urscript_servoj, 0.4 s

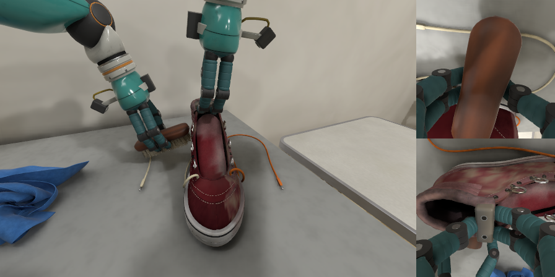R joints 82 46 -64 95 79 -84 -112, 511 -84 950, 16 12 -98, -99 6 -15, 12, tips 0 -15 145, 12 14 146, -12 13 145. L joints 90 29 -89 55 116 -61 -149, 563 8 855, -5 -37 -93, 100 -9 -2, 27, tips 0 20 144, 12 -23 146, -12 -27 146. Torso joints 481. Base. Head -12 30. Camera 196 -19 1061, 85 -18 -50, -21 -98 0
servoj([1.4399, 0.7969, -1.1089, 1.6600, 1.3851, -1.4653, -1.9500]) # right
rq_move(232) # right
set_thumb([0.000, -0.015, 0.145]) # right
set_index([0.012, 0.014, 0.146]) # right
set_middle([-0.012, 0.013, 0.145]) # right
servoj([1.5746, 0.5032, -1.5556, 0.9643, 2.0298, -1.0688, -2.5973]) # left
rq_move(200) # left
set_thumb([0.000, 0.020, 0.144]) # left
set_index([0.012, -0.023, 0.146]) # left
set_middle([-0.012, -0.027, 0.146]) # left
set_torso([0.481])
set_base([0.000, 0.000, 0.0000])
set_head([-0.2091, 0.5262])

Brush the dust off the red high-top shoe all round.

servoj([1.4391, 0.7947, -1.1106, 1.6694, 1.3861, -1.4654, -1.9424]) # right
rq_move(255) # right
set_thumb([0.000, 0.017, 0.127]) # right
set_index([0.012, -0.010, 0.134]) # right
set_middle([-0.012, -0.012, 0.133]) # right
servoj([1.5701, 0.3776, -1.5032, 0.6794, 2.0466, -1.1560, -2.7538]) # left
rq_move(230) # left
set_thumb([0.000, -0.008, 0.131]) # left
set_index([0.012, 0.004, 0.135]) # left
set_middle([-0.012, 0.005, 0.134]) # left
set_base([0.000, 0.000, 0.0001])
